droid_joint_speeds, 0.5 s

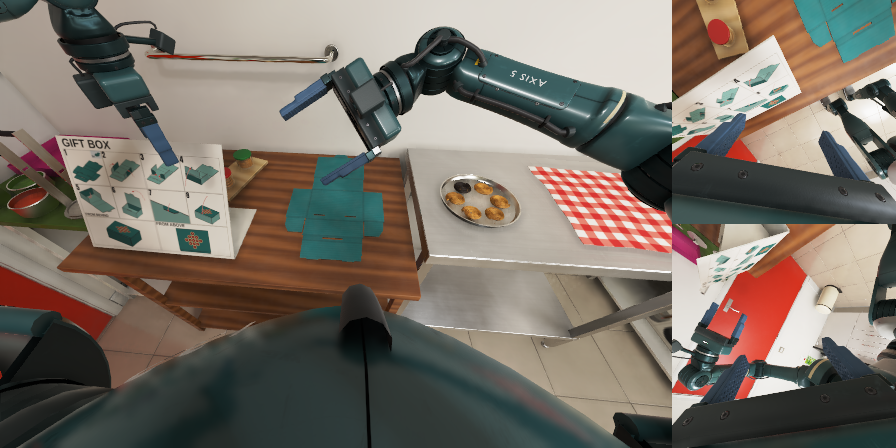R joints 90 27 -82 89 -34 61 -106, 409 73 1170, -39 82 -41, -56 -57 -61, 102. L joints 131 60 -120 96 107 -95 -11, 453 358 1134, 2 5 -100, -67 -74 -5, 102. Torso joints 433. Base. Head 5 50. Camera 106 7 1357, 64 6 -77, 9 -100 0

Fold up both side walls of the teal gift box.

[-0.55, 0.04, 0.10, -0.10, 0.34, -1.09, 0.33, 0.11, -0.20, -0.27, 0.11, -0.13, 0.04, 0.14, -0.90, 0.11, 0.004, 0.000, 0.000, 0.000, 0.00, 0.00]
